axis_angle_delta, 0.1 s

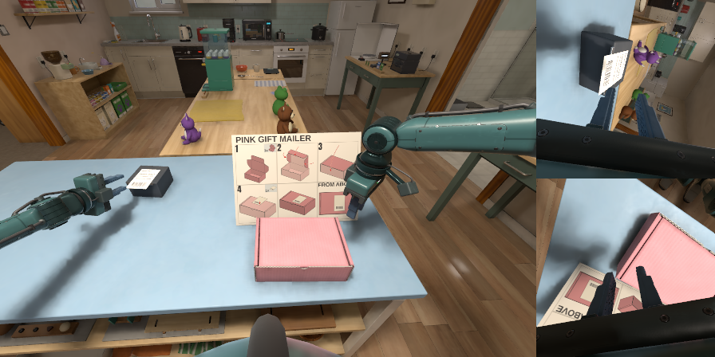R 490 -223 180, 0 0 -100, -71 71 0, 30. L 644 480 137, 93 -13 -34, 34 -1 94, 30. Base. Head 0 39. Camera 115 1 584, 78 0 -63, 0 -100 0

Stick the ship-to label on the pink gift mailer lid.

right position: 0.0 -0.1 -0.1; rotation: 0.97 -0.17 -0.19 0.1
left position: 0.0 -0.1 0.1
base: 0.6 1.0 -0.2
